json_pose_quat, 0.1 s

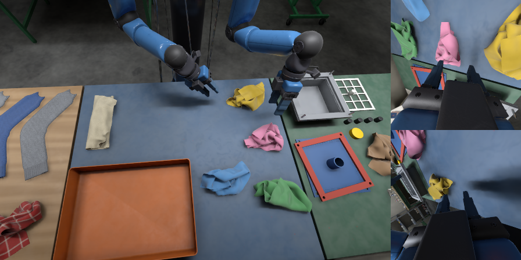R 297 113 86, 4 65 -76, -1 -76 -65, 36. L 395 348 143, 34 -1 -94, -94 1 -34, 59. Base. Camera 738 10 704, -39 5 -92, 0 100 6
{"right": {"position": [0.297, 0.113, 0.086], "rotation": [0.347, -0.937, 0.012, -0.020], "gripper": 0.036}, "left": {"position": [0.395, 0.348, 0.143], "rotation": [0.122, -0.692, 0.700, -0.124], "gripper": 0.059}, "base": [0.000, 0.000, 0.000]}

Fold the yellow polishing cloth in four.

{"right": {"position": [0.281, 0.156, 0.085], "rotation": [0.384, -0.923, 0.001, -0.011], "gripper": 0.033}}
